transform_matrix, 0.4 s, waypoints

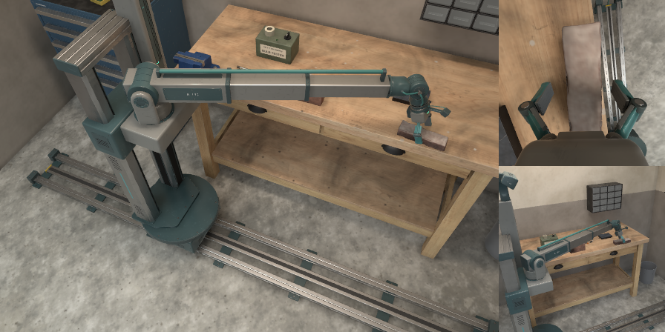R 1046 379 30, 38 -4 -93, -12 -99 0, 96. Base. Camera 953 -863 1291, -30 52 -80, 90 44 -5
matrix: 0.919 -0.120 0.376 1.046 -0.112 -0.993 -0.043 0.379 0.379 -0.002 -0.925 0.030; gripper: 0.096
base: 0.000 0.000 0.000

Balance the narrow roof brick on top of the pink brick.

matrix: 0.918 -0.120 0.377 1.046 -0.112 -0.993 -0.043 0.379 0.379 -0.002 -0.925 0.024; gripper: 0.056
